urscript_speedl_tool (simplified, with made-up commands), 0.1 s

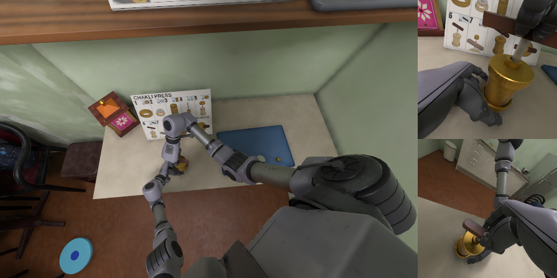R -159 756 183, 0 100 0, -26 0 -97, 16, tips 14 31 124, 22 62 125, 5 62 126, -12 43 56, -28 41 51. L -178 902 177, 66 70 25, 42 -8 -90, 57, tips 15 3 124, 25 -95 126, 5 -43 74, -11 -40 66, -27 -38 59. Base. Camera 913, 0 93 36, 100 0 0

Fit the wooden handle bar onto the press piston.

right: speedl(in_tool([0.000, 0.000, 0.005, 0.00, 0.00, 0.00]), a=5)
right: rq_move(207)
right: set_thumb([0.000, 0.000, 0.000])
right: set_index([0.000, 0.000, 0.000])
right: set_middle([0.000, 0.000, 0.000])
right: set_ring([0.000, 0.000, 0.000])
right: set_little([0.000, 0.000, 0.000])
left: speedl(in_tool([0.000, 0.000, 0.000, 0.00, 0.00, 0.00]), a=5)
left: rq_move(104)
left: set_thumb([0.000, 0.000, 0.000])
left: set_index([0.000, 0.000, 0.000])
left: set_middle([0.000, 0.000, 0.000])
left: set_ring([0.000, 0.000, 0.000])
left: set_little([0.000, 0.000, 0.000])
set_base([0.000, 0.000, 0.00])
